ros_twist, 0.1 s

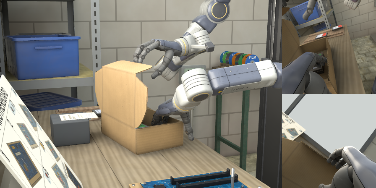R 529 -5 1048, 69 0 -72, 72 1 69, 57, tips 15 11 124, 21 83 125, 4 84 125, -13 81 121, -27 82 110. L 489 101 868, -30 -25 -92, -18 96 -20, 96, tips 15 12 123, 21 -106 124, 4 -106 125, -13 -107 122, -28 -104 102. Base. Camera 1116 977 1186, -49 -85 -19, -87 50 -1

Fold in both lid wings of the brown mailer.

right_twist: {linear: {x: -0.024, y: -0.064, z: -0.015}, angular: {x: -0.05, y: 0.70, z: 0.29}}
right_gripper: {position: 0.045}
right_thumb: {thumb_x: 0.001, thumb_y: 0.020, thumb_z: -0.010}
right_index: {index_x: 0.000, index_y: -0.013, index_z: 0.000}
right_middle: {middle_x: 0.000, middle_y: -0.015, middle_z: -0.010}
right_ring: {ring_x: 0.000, ring_y: 0.000, ring_z: 0.000}
right_little: {little_x: 0.000, little_y: 0.000, little_z: 0.000}
left_twist: {linear: {x: 0.017, y: 0.014, z: 0.059}, angular: {x: -0.01, y: 0.01, z: -0.09}}
left_gripper: {position: 0.096}
left_thumb: {thumb_x: 0.000, thumb_y: 0.000, thumb_z: 0.000}
left_index: {index_x: 0.000, index_y: 0.000, index_z: 0.000}
left_middle: {middle_x: 0.000, middle_y: 0.000, middle_z: 0.000}
left_ring: {ring_x: 0.000, ring_y: 0.000, ring_z: 0.000}
left_little: {little_x: 0.000, little_y: 0.000, little_z: 0.000}
cmd_vel: {linear: {x: 0.000, y: 0.000}, angular: {z: 0.00}}
